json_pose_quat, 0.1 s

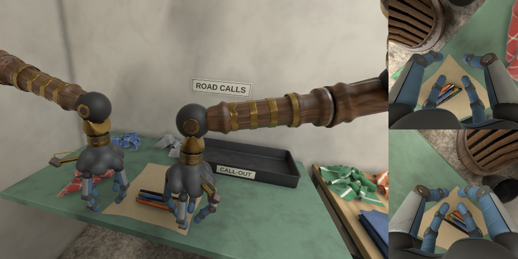R 369 -92 58, 0 0 -100, -1 100 0, 33, tips 0 -27 179, 27 0 179, 0 26 179, -27 0 179. L 368 177 58, 0 0 -100, -1 100 0, 63, tips 0 42 184, 45 0 185, 0 -40 183, -45 0 185. Base. Camera -42 -196 485, 90 22 -36, 26 -96 6
{"right": {"position": [0.369, -0.092, 0.058], "rotation": [0.000, -0.003, 1.000, -0.001], "gripper": 0.033, "thumb": [0.000, -0.027, 0.179], "index": [0.027, 0.000, 0.179], "middle": [0.000, 0.026, 0.179], "ring": [-0.027, 0.000, 0.179]}, "left": {"position": [0.368, 0.177, 0.058], "rotation": [0.001, 0.003, -1.000, 0.000], "gripper": 0.063, "thumb": [0.000, 0.042, 0.184], "index": [0.045, 0.000, 0.185], "middle": [0.000, -0.040, 0.183], "ring": [-0.045, 0.000, 0.185]}, "base": [0.000, 0.000, 0.000]}

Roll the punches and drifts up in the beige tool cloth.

{"right": {"thumb": [0.000, -0.027, 0.180], "middle": [0.000, 0.027, 0.179]}, "left": {"gripper": 0.179, "thumb": [0.000, 0.102, 0.182], "index": [0.145, 0.000, 0.158], "middle": [0.000, -0.109, 0.179], "ring": [-0.145, 0.000, 0.158]}}
